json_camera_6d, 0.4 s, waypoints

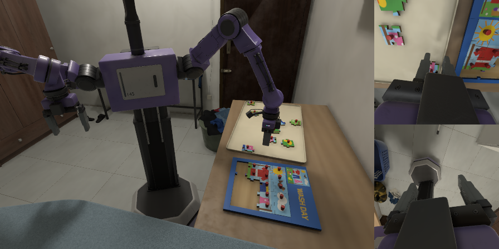R -410 16 736, 7 86 50, -99 13 -9, 94. L 367 75 958, 7 86 50, -43 48 -77, 30. Base. Camera 649, -7 -86 -50
{"right": {"position": [-0.410, 0.016, 0.736], "rotation": [0.148, 0.489, -0.860, -0.987, 0.135, -0.093], "gripper": 0.094}, "left": {"position": [0.367, 0.075, 0.958], "rotation": [0.901, 0.161, -0.402, -0.428, 0.477, -0.768], "gripper": 0.030}, "base": [0.000, 0.000, 0.000]}

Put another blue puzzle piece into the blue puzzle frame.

{"right": {"position": [-0.410, 0.015, 0.736], "rotation": [0.148, 0.488, -0.860, -0.987, 0.134, -0.094], "gripper": 0.094}, "left": {"position": [0.455, 0.001, 1.074], "rotation": [0.992, -0.010, -0.125, -0.103, 0.507, -0.856], "gripper": 0.030}, "base": [0.000, 0.000, 0.000]}
